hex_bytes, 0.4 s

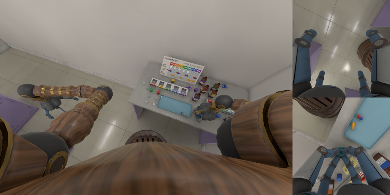R 431 784 220, 0 100 -1, 60 0 80, 17, tips 0 -18 178, 18 0 178, -1 19 178, -20 0 178. L -681 773 288, 0 100 0, 67 0 74, 195, tips 0 110 179, 110 0 179, 0 -110 179, -110 0 179. Camera 845, 0 90 45, 100 0 0

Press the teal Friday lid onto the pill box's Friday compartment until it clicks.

6F09567838047FD696FD980080F7F180480E80280E7FE800800800800800800800800800800000800800800800800800800800800800800800
